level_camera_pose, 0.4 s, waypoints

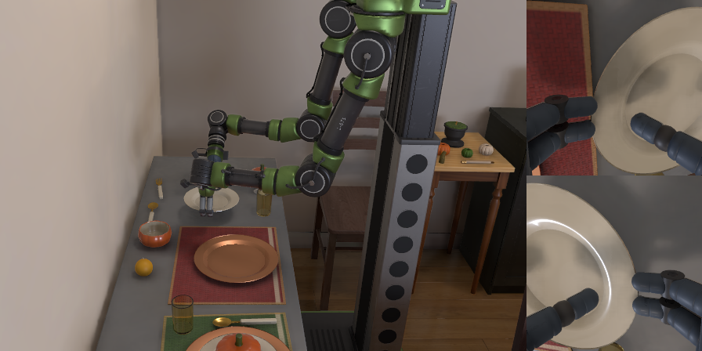R -138 937 1818, -1 96 -28, 5 28 96, 27, tips 0 -22 130, 12 23 132, -12 22 131. L -145 939 1669, 1 96 29, 4 -29 96, 28, tips 0 22 130, 12 -22 132, -12 -23 132. Base. Camera 1768, 2 44 90, 100 -4 0
R465734704499596472505528596027t500500500i500500500m500500500 L464735667501596529504471596028t500500500i500500500m500500500 B500500500

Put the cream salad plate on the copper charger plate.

R471733680502596472494529596012i500492497m500495498 L474733645498596529493471595013i500506497m500509496
